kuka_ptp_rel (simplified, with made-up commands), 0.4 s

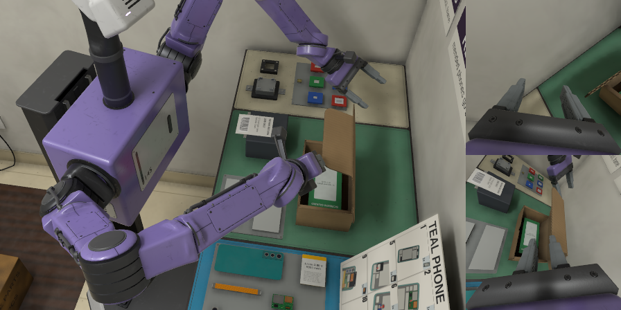R joints 129 33 62 108 -27 -31 103, 484 67 238, 17 79 -59, 69 33 64, 26. L joints 165 13 -26 123 136 -31 -3, 557 416 178, 86 1 -51, -32 -77 -55, 71. Torso joints 737. Base. Camera 574 -633 1107, -24 59 -77, 93 37 0

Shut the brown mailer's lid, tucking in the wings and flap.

R: PTP_REL {A1 10.53, A2 -3.30, A3 -18.61, A4 2.64, A5 -5.37, A6 20.41, A7 10.33}
R: GRIP(53.6)
L: PTP_REL {A1 0.18, A2 0.00, A3 -0.03, A4 0.04, A5 -0.18, A6 0.11, A7 0.08}
